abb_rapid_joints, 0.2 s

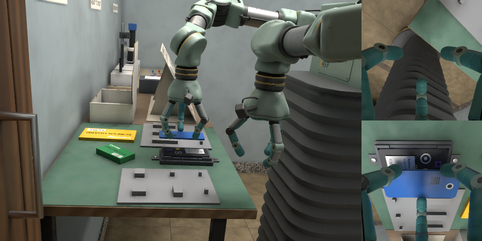R joints 99 7 -115 86 -101 80 -99, 508 6 942, 0 0 -100, 87 -50 0, 63, tips 0 -40 146, 34 18 146, -34 20 146. L joints 96 51 -103 134 -124 98 33, 359 217 967, 0 0 -100, 94 -34 0, 60, tips 0 38 140, 33 -19 140, -33 -19 140. Torso joints 408. Base. Camera 599 846 1235, -10 -95 -29, -99 8 7
T_ROB_R: MoveAbsJ [99.4,7.5,-114.5,86.0,-101.4,80.1,-98.6], vmax, fine, tool0;
T_ROB_R: g_MoveTo 63.1;
T_ROB_R: Set_thumb [0.0,-40.2,145.7];
T_ROB_R: Set_index [34.3,18.4,146.0];
T_ROB_R: Set_middle [-34.4,19.6,146.0];
T_ROB_L: MoveAbsJ [95.7,51.2,-103.5,134.4,-123.8,97.5,33.3], vmax, fine, tool0;
T_ROB_L: g_MoveTo 59.8;
T_ROB_L: Set_thumb [0.0,37.7,139.6];
T_ROB_L: Set_index [32.9,-18.8,139.7];
T_ROB_L: Set_middle [-32.8,-19.3,139.8];
Set_torso [407.7];
Set_base [0.0,0.0,0.0];

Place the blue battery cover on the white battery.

T_ROB_R: MoveAbsJ [98.9,7.0,-114.6,85.9,-101.7,79.8,-98.1], vmax, fine, tool0;
T_ROB_R: g_MoveTo 59.3;
T_ROB_R: Set_thumb [0.0,-39.7,145.5];
T_ROB_R: Set_index [32.1,18.4,145.7];
T_ROB_R: Set_middle [-30.9,17.7,145.8];
T_ROB_L: g_MoveTo 59.1;
T_ROB_L: Set_thumb [0.0,37.2,139.1];
T_ROB_L: Set_index [32.8,-18.8,139.8];
T_ROB_L: Set_middle [-32.8,-19.4,139.9];
Set_base [0.0,-0.1,0.0];
